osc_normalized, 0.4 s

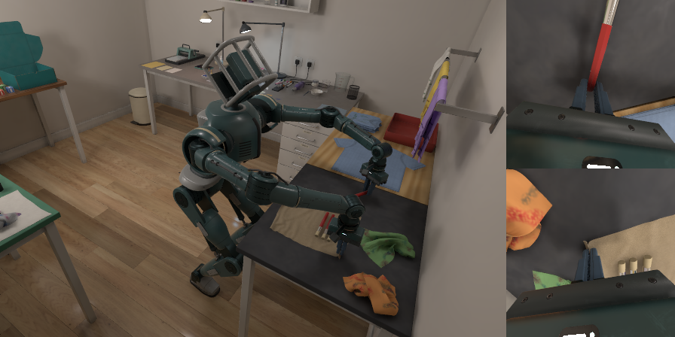R 598 -157 782, 4 3 -100, -100 0 -4, 2. L 605 225 802, 1 0 -100, -84 55 -1, 15. Base. Camera 635 -940 1592, -38 73 -57, 86 50 6

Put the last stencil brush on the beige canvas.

[0.000, 0.000, 0.000, 0.000, 0.000, 0.000, 1.00, -0.019, -0.237, 0.094, 0.005, 0.008, 0.382, 1.00, 0.000, 0.000, 0.000]
